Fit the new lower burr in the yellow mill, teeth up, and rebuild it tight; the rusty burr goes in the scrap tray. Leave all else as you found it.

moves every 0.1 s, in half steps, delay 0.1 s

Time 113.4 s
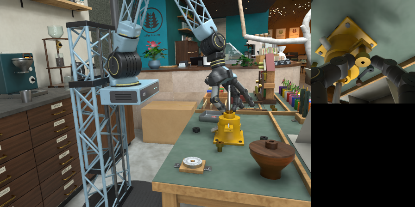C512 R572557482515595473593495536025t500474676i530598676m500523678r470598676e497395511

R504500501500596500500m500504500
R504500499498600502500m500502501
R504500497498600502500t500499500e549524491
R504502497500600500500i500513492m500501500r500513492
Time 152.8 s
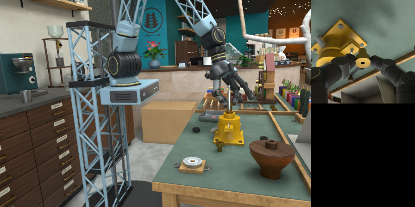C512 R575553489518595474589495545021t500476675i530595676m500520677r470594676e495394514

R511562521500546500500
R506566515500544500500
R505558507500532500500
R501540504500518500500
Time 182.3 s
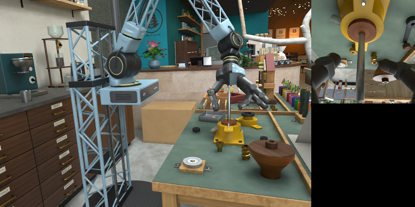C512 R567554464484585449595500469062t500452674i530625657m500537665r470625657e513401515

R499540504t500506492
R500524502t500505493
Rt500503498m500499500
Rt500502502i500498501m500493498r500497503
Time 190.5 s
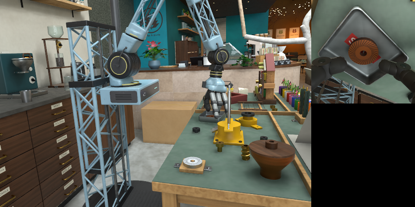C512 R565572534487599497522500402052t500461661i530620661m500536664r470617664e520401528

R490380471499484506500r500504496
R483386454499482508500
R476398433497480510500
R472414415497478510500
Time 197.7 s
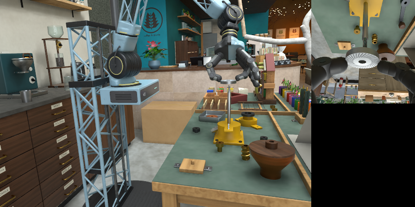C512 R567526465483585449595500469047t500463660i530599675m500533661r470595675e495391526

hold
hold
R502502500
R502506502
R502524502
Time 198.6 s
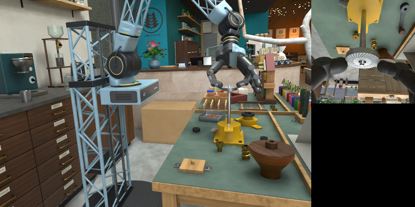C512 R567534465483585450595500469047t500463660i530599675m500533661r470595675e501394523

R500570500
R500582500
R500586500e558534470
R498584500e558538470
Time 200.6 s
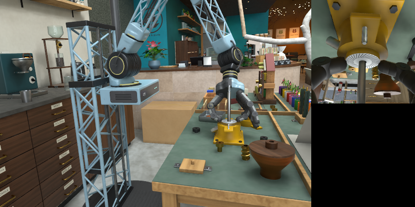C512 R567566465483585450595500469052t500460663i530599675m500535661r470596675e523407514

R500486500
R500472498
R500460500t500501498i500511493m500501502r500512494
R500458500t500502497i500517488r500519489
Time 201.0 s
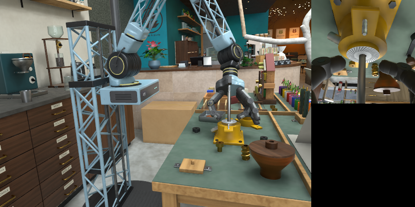C512 R567561465484585450595500469054t500459665i530602673m500537662r470599674e519404515

R500472500t500502497i500518487
Ri500514489r500513491
Ri500509493r500509493
R500500500i500506496r500508494
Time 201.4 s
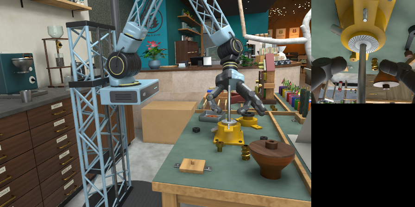C512 R567557465484585450595500469053t500461662i530620660m500537664r470617663e516402516

hold
Rt500493506m500506506r500503498
Rt500476515m500523514r500501499
Rt500460516m500537515r500501499
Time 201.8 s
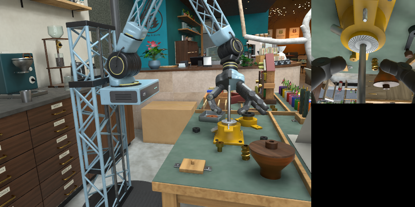C512 R567557465484585450595500469060t500458665i530624657m500541668r470624658e516402516

Rt500456509m500543508
hold
Rt500483497m500516498
hold
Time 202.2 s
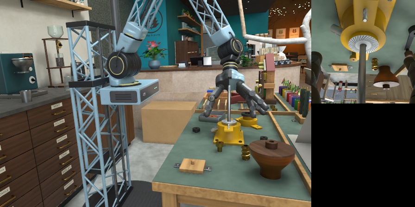C512 R567557465483585450595500469152t500411678i530624657m500588679r470624657e516402516

hold
R503486492t500500499m500499500
R506470483t500504500m500495500
R508460469500498500500t500507500m500492500
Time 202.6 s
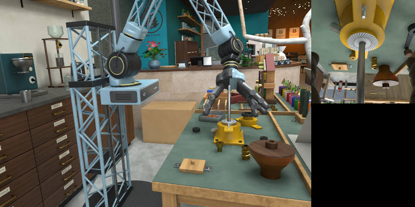C512 R568554463484585450595500469152t500410676i530624657m500588679r470624657e514401517

R506460457502496498500t500509500m500490500
R504462443502496498500t500510499m500490499
R501464435500496498500t500509499m500490499
R500476429500494498500t500507499m500490499
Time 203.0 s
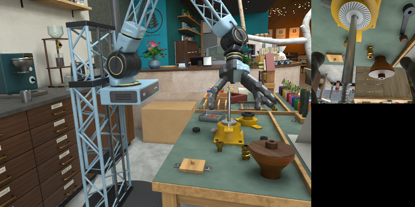C512 R569546452486585450596499471129t500422676i530624657m500575678r470624657e509399515

R498486426502494498500t500506500m500490500e482502470
R493496424502494498500t500506500m500489500e487506465
R493506424499494496500t500507500m500489500e495510466
R492520428499494496500t500508500m500488500
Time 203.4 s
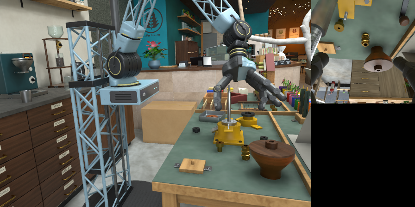C512 R568545436490586450597498476110t500429676i530624657m500562678r470624657e506400508

R491532433t500508500m500488501
R492542441500496498500t500508500m500488501
R493552450500496498500t500509500m500488500
R493556463500496498500t500509500m500488500
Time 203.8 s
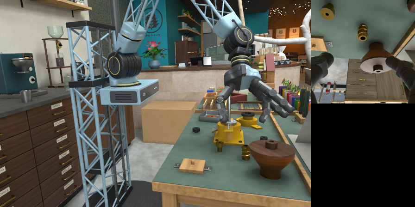C512 R567552425492587451598497478090t500436676i530624657m500550679r470624657e509404502

R495556477t500510500m500489500
R498550488t500510500m500489500
R501540496t500509500m500495500
R500522498t500509500m500494500
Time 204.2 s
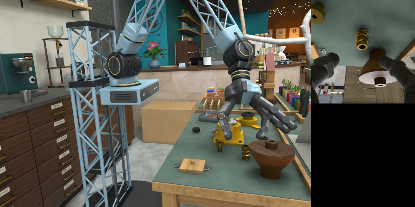C512 R566564420493587451598496479064t500448676i530624657m500536678r470624657e517411495

Rt500510500
Rt500512500
Rt500512500
Rt500503499m500494498
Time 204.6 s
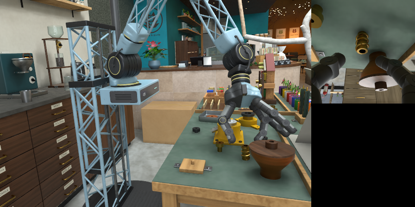C512 R566565420493587450598496480049t500460676i530624657m500532678r470624657e517411495

Rt500512496i500496503m500479493r500495504
R498502500t500503500i500500499m500501500r500501500
R498510500t500504500i500501499m500500501r500501500
R498520500m500511503
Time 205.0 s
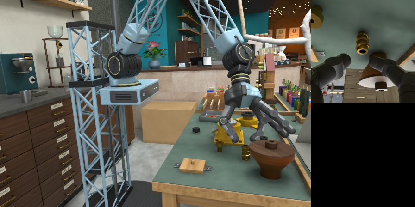C512 R566566420493587450598496480036t500466675i530623658m500526677r470624657e518412495

R500526500m500506501e515514490
R500528500t500500501e514516488
R500526500r500502498
R500520500
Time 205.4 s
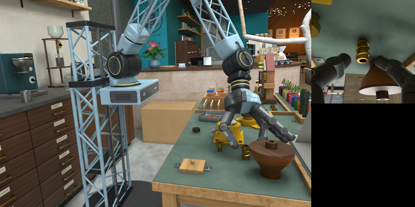C512 R566572420493587450598496479041t500466676i530624657m500531678r470623659e521415493

R500510500
hold
hold
hold
R500500502500498500500t500504500m500497501r500502498
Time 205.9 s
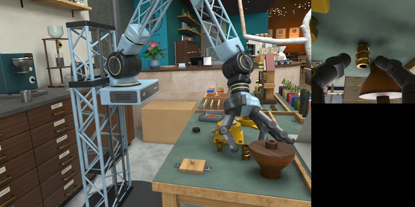C512 R566573420493587450598496479042t500466676i530624657m500531678r470623659e522416493

R500500502500494500500t500508500m500494501
R500500500500496500500t500511500m500490500
Rt500512500m500489500r500502498
Rt500501499m500498499
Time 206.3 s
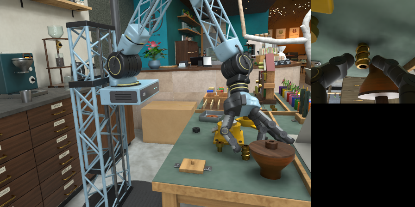C512 R566573420494587450598496482025t500475676i530624657m500524679r470622659e522415493

Rt500503498i500498502m500493497r500501499
Rt500508496i500493506m500484494r500498501
Rt500514494i500493506m500478491r500494505
R500498500t500514495i500492506m500480492r500493506
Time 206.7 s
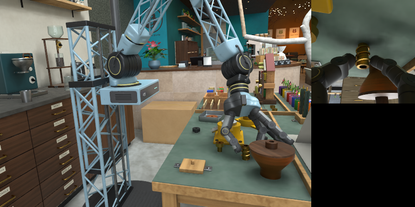C512 R566573420494587450598496482023t500475675i530621660m500522678r470618662e522415493

R500496500t500514495i500492506m500479492r500494504
R500494500i500492506r500495504
R500486500i500492505r500495503
R500460502i500492505r500494504
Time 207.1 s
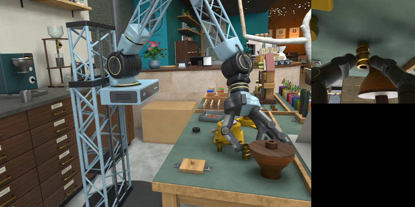C512 R566572420494587450598496482022t500476675i530610668m500522677r470610669e521415493

R499430504500502500500i500492505
R499398510500504500500i500492505r500495503
R500380516500506500500
R502374530500506500500e428444546
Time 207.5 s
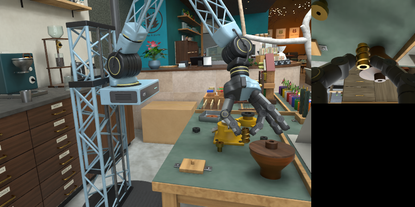C512 R566553422493586450598496480022t500476675i530601674m500522677r470604673e509405500

R502378544500508500500r500498501
R503388562500508500500
R505400580500508500500
R504416598502508502500r500498501
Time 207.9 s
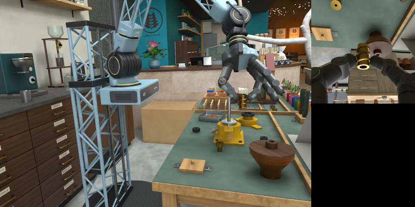C512 R566529434491586450597495475022t500476675i530600675m500522677r470602673e496394513

R505434610502508502500
R504452615500508502500
R506468614500506502500r500498501
R503488593
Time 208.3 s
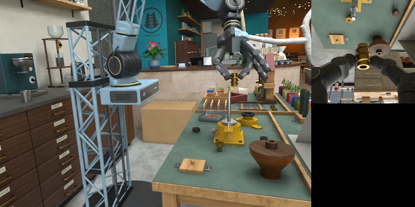C512 R567518455489586451595495470022t500476675i530600675m500522677r470601674e490390524

R503502566502504500500
R501508534
hold
hold
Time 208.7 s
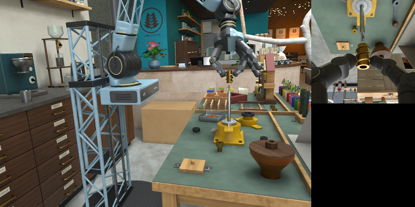C512 R567518467488587451595496468022t500476675i530600675m500522677r470600675e487388529

R500500500
hold
R500504500
R500510500
R500530500
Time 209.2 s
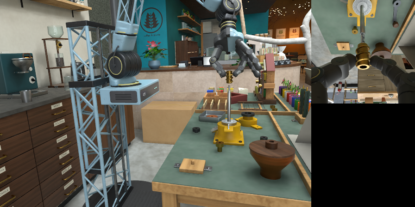C512 R567519467488587452595496468022t500476675i530600675m500522677r470600675e488389529

R500550500
R500556500
R500556500e531514474
R498568502
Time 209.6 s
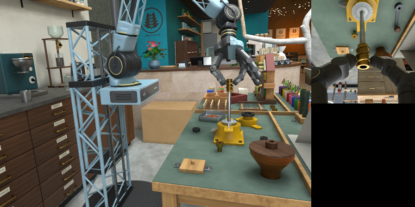C512 R567529467488587452595496468022t500476675i530600675m500522677r470600675e495391525

R500588500
R500598500
R500592500
R500570500
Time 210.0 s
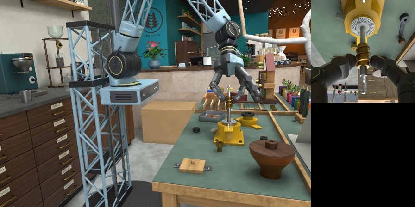C512 R567547466487587452595496468022t500476675i530600675m500522677r470599675e508398518

R500548502
R498524502
hold
hold
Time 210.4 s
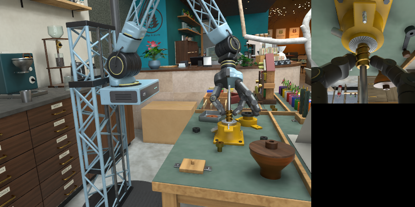C512 R567556467488587452595496468022t500476675i530600675m500522677r470599675e512400516

R500500498
Rt500510497m500484494r500499500
Rt500503499m500494498
Rt500499500m500501500r500501500
Rr500501500
Rt500499500
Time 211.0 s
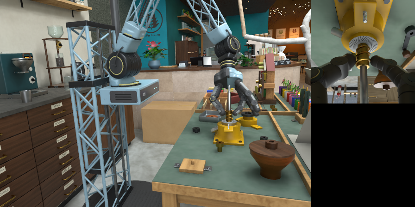C512 R567556467488587452595496468025t500475675i530600675m500524678r470600675e512400516

Rt500499500m500501500
R500496500t500497500m500502500
R500476500t500492500i500508495m500507500r500508495
R503456504500498500500t500489500i500514491m500510500r500514491
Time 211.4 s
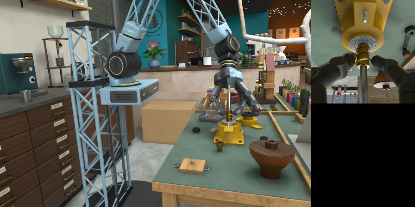C512 R567554467488587452595496468031t500472675i530601674m500526678r470601674e511399517

R515464518500494500500t500487500i500515490m500512500r500515491
R531486536500488502500t500487500i500515489m500512500r500515490
R553510559498476502500t500488500i500512491m500512500r500512491e519508507
R565524576498464502500t500489500i500509493m500511500r500508493e532514510
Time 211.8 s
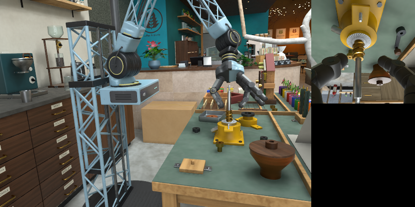C512 R572550472491587451597496475056t500459675i530617663m500539678r470618663e508397519

R572532585500456502500i500505496
R577534588502452500500i500502498r500503497
R575534589500452500500
R573532587500456500500
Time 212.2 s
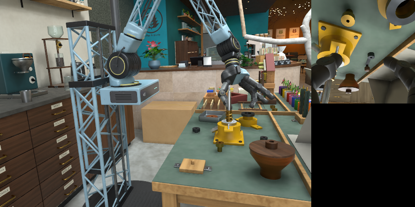C512 R589557492508586450599498511073t500451675i530624658m500547678r470624657e519402523

R565528576502466500500
R552520557502476500500
R529510532500488498500
R510504513500496498500
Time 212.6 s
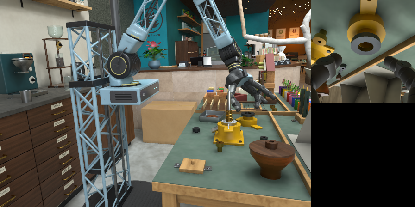C512 R600561505516587453596498529074t500450675i530624657m500548678r470625657e525405526

hold
hold
hold
hold
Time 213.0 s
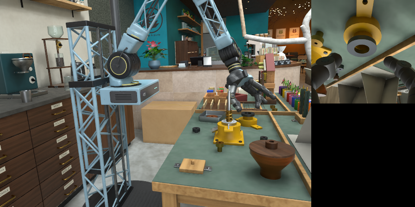C512 R601562505517586453595497530074t500450675i530624657m500548678r470625657e526406527

R498516498e511508490
R498532498
R498538498
R498530502
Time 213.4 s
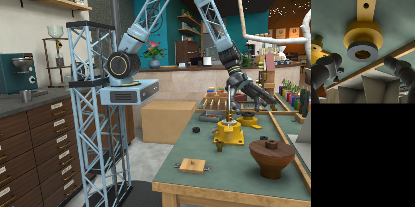C512 R601567505517587453595497530074t500450675i530624657m500548678r470625657e530408525

R498516500
hold
hold
hold
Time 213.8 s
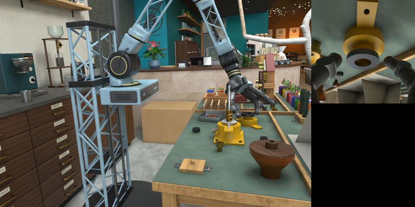C512 R600569505517586453595497530074t500450675i530624657m500548678r470625657e531409525

R500500502500498500500t500502500m500498500
R500500502500496500500t500505500m500495500
Rt500509500m500491500
Rt500511500m500489500
Rt500507500m500494500
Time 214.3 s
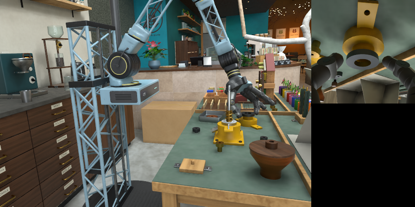C512 R600569505518586453595497531066t500454675i530624657m500543678r470625657e531409525

Rt500505500i500498501m500493499r500498502
Rt500509498i500493506m500485496r500493506
Rt500516497i500493506m500475493r500493506
Rt500516496i500492506m500475493r500492506
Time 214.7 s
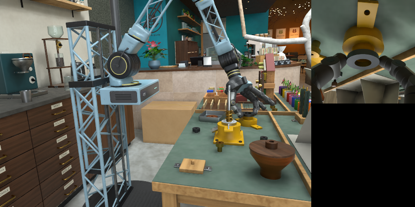C512 R600569505518586453595497531053t500460675i530621660m500536677r470621660e531409525

R500496500t500518496i500492506m500474493r500492506
R500494500t500519496i500492506m500474493r500492506
R498488498i500492505r500492505
R493470493500502500500t500518496i500492505r500492505
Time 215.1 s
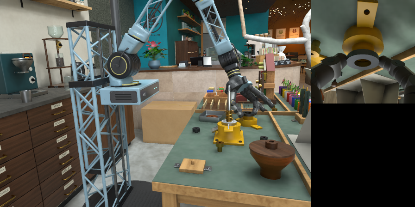C512 R600569505518586453595497531051t500461675i530611667m500536678r470612667e530409526

R488448486500508500500i500492505m500472492r500492505
R476426473500516500500i500492505r500492505
R466410458500522500500i500492504r500492504
R457404449500528500500
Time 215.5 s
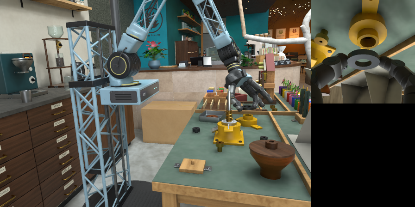C512 R598559502515586452597497526051t500462675i530603673m500536678r470603672e522403526

R452404444500534500500
R452408442500538502500i500497501r500496501
R449412436500538502500
R442420431500538500500
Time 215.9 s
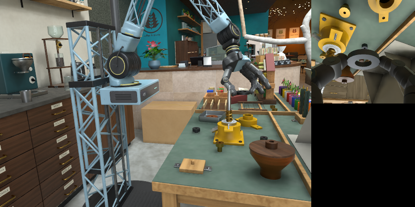C512 R586536489502587450600497500051t500462675i530596676m500536678r470596676e502393528

R437428426500536500500
R435446424500532502500
R437466426500526502500e466492491
R452494442498518502500
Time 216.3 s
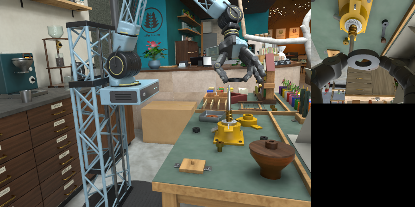C512 R573523474491587452597497476051t500462675i530595676m500536678r470594676e491390528

R468516462498512502500
R488518484
R495508495
hold
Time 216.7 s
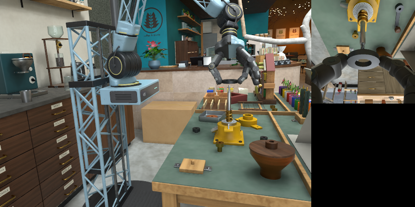C512 R567525467486587452595498469051t500462675i530595676m500536678r470594676e492390526

hold
R500504500
R498512500
R498536502
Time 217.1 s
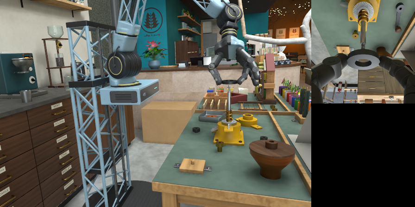C512 R567526467486587452595498469051t500462675i530595676m500536678r470594676e493391525

R500562502
R502584500
R502590500
R498582500
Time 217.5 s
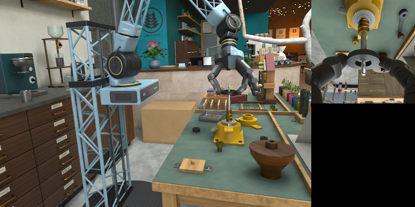C512 R567538467486587452595498469051t500462675i530595676m500536678r470594676e500394522

R498570500500500498500
R500564500e543526476
R500564502e543528474
R498554500500500500500
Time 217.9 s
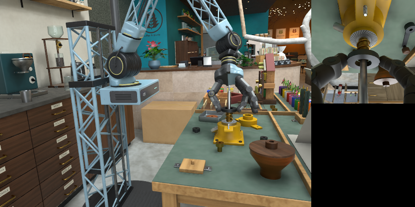C512 R567556467486587452595497468051t500462675i530595676m500536678r470594676e514401515

R498540500
R500520502
hold
R500500500
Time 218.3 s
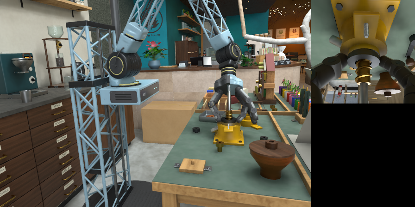C512 R567563467486587452595498468051t500462675i530595676m500536678r470594676e518404513

hold
Rt500513497m500479495
Rt500504499m500493499
Rt500499500m500500501
Rm500501500
Rt500499500
Rt500499500m500500499
R500498500t500497500i500504498m500502499r500504498
